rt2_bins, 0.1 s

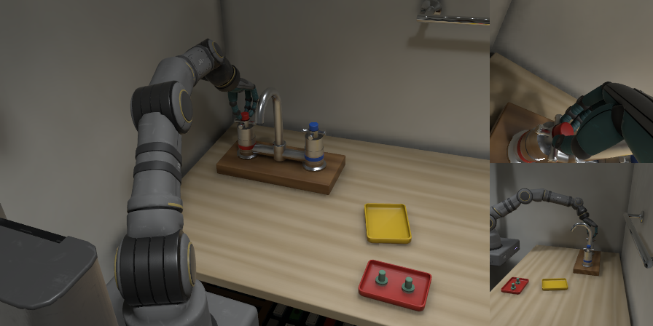R 664 152 148, 1 0 -100, 93 -37 1, 15, tips 13 23 104, 18 50 105, 3 50 105. Base. Camera -385 -404 763, 74 40 -54, 43 -90 -8

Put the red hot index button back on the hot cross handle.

0 128 127 128 128 128 130 254 127 123 129 129 132 129 127 130 128 128 128 128
